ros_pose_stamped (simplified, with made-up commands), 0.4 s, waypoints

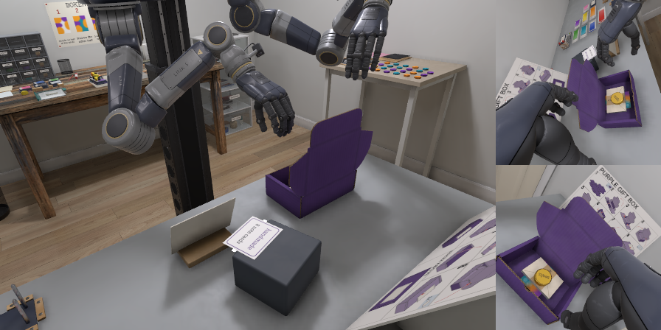R 483 -16 174, 14 3 -99, 96 25 14, 50, tips 15 14 124, 21 79 126, 4 79 125, -12 80 122, -27 82 109. L 534 203 280, 3 -5 -100, -42 91 -6, 96, tips 15 11 123, 21 -105 125, 4 -105 126, -13 -94 124, -28 -85 110. Base. Camera 1013 -469 473, -71 50 -50, 59 80 -5
right_pose: {position: {x: 0.4826, y: -0.0165, z: 0.1736}, orientation: {x: 0.610, y: 0.789, z: 0.055, w: 0.043}}
right_gripper: {position: 0.0499}
right_thumb: {thumb_x: 0.0152, thumb_y: 0.0143, thumb_z: 0.1245}
right_index: {index_x: 0.0209, index_y: 0.0791, index_z: 0.1256}
right_middle: {middle_x: 0.0042, middle_y: 0.0793, middle_z: 0.1255}
right_ring: {ring_x: -0.0124, ring_y: 0.0799, ring_z: 0.1215}
right_little: {little_x: -0.0271, little_y: 0.0818, little_z: 0.1095}
left_pose: {position: {x: 0.5340, y: 0.2029, z: 0.2805}, orientation: {x: -0.213, y: 0.977, z: -0.028, w: 0.008}}
left_gripper: {position: 0.0960}
left_thumb: {thumb_x: 0.0148, thumb_y: 0.0115, thumb_z: 0.1232}
left_index: {index_x: 0.0211, index_y: -0.1046, index_z: 0.1246}
left_middle: {middle_x: 0.0044, middle_y: -0.1052, middle_z: 0.1259}
left_ring: {ring_x: -0.0131, ring_y: -0.0942, ring_z: 0.1237}
left_little: {little_x: -0.0281, little_y: -0.0847, little_z: 0.1096}
base: {forward: 0.0000, left: 0.0000, turn_left: 0.000}

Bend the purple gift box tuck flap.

right_pose: {position: {x: 0.4865, y: -0.0080, z: 0.1941}, orientation: {x: 0.604, y: 0.792, z: 0.070, w: 0.053}}
right_gripper: {position: 0.0501}
right_thumb: {thumb_x: 0.0154, thumb_y: 0.0138, thumb_z: 0.1247}
right_index: {index_x: 0.0209, index_y: 0.0790, index_z: 0.1256}
right_middle: {middle_x: 0.0043, middle_y: 0.0792, middle_z: 0.1255}
right_ring: {ring_x: -0.0124, ring_y: 0.0798, ring_z: 0.1215}
right_little: {little_x: -0.0271, little_y: 0.0816, little_z: 0.1095}
left_pose: {position: {x: 0.5330, y: 0.2040, z: 0.2783}, orientation: {x: -0.237, y: 0.971, z: -0.042, w: -0.007}}
left_gripper: {position: 0.0836}
left_thumb: {thumb_x: 0.0148, thumb_y: -0.0018, thumb_z: 0.1250}
left_index: {index_x: 0.0209, index_y: -0.0945, index_z: 0.1258}
left_middle: {middle_x: 0.0043, middle_y: -0.0965, middle_z: 0.1257}
left_ring: {ring_x: -0.0123, ring_y: -0.0939, ring_z: 0.1217}
left_little: {little_x: -0.0275, little_y: -0.0895, little_z: 0.1092}
base: {forward: 0.0000, left: -0.0001, turn_left: 0.000}
